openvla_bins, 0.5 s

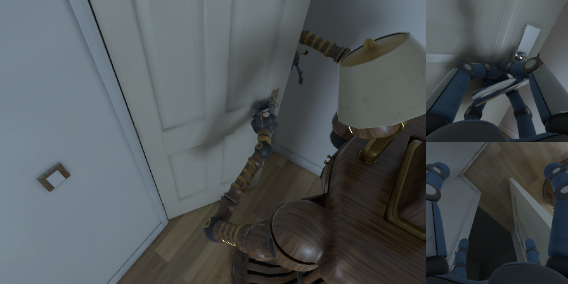R 435 -403 1570, 3 65 76, -56 64 -53, 195, tips 0 -110 179, 109 0 179, 0 109 179, -109 0 179. L 277 -189 1363, 15 -80 58, 47 -45 -75, 14, tips 0 21 179, 8 0 171, -5 -13 173, -16 1 176. Camera 1943, 0 -62 -79

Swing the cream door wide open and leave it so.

129 128 128 128 128 128 255 128 128 128 128 128 128 128 128 128 128 128 128 154 195 74 139 150 166 15 128 127 128 127 127 127 128 129 127 130 128 127
